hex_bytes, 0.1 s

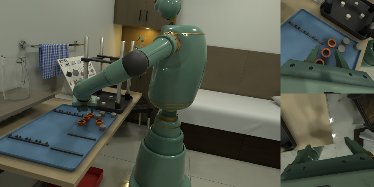R -12 332 1549, 0 100 0, 19 0 98, 110. L -241 402 911, -11 74 66, 99 -1 17, 52. Base. Camera 1231, 3 29 96, 99 -11 0

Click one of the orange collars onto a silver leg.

8008008008008008000007BD81284D80080080086F800800800
